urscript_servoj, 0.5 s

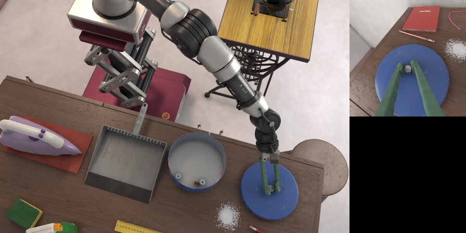R joints 31 82 11 43 -79 28 -91, 767 -483 37, 40 -63 -67, -85 -53 -1, 17. Torso joints 299. Camera 490 -718 1038, -11 36 -92, 96 29 0
servoj([0.5406, 1.4313, 0.1948, 0.7580, -1.3728, 0.4941, -1.5878])
rq_move(210)
set_torso([0.299])

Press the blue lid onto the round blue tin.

servoj([0.5373, 1.4297, 0.1929, 0.7588, -1.3748, 0.4933, -1.5820])
rq_move(255)
